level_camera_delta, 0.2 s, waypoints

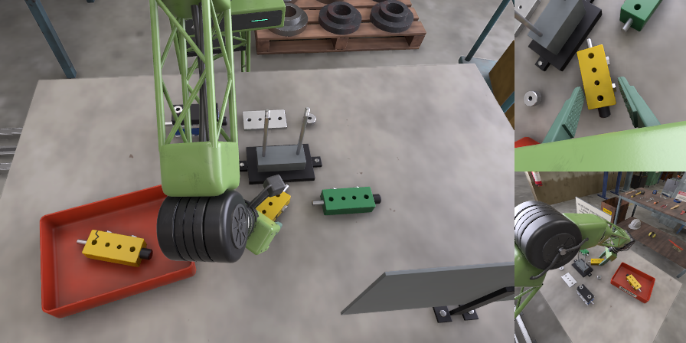R 27 617 287, 32 84 44, 80 0 -60, 59. Base. Camera 638, 3 85 53, 100 -3 0

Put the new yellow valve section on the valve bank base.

R500509500500500500500 B500500500
